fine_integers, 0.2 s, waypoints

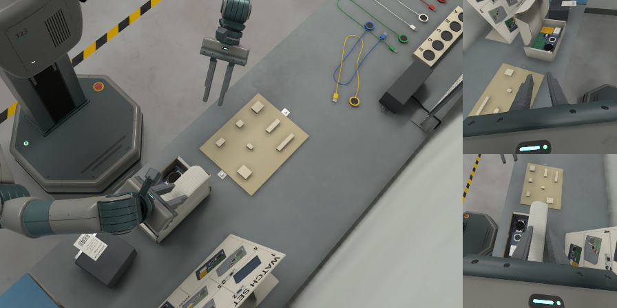R 729 -68 230, 0 58 -82, 100 1 1, 32. L 584 219 160, 35 -65 -67, -88 -47 -1, 32. Base. Camera 1005 -296 1395, -20 32 -93, 72 69 8
72886,-6775,23001,-18620,-18762,-6000,3226,58361,21904,15973,21782,-13136,9769,3233,0,0,0

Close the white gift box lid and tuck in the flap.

73172,-4970,22946,-18662,-18843,-5991,3226,57942,22230,16050,21839,-12993,9763,3233,1,3,2
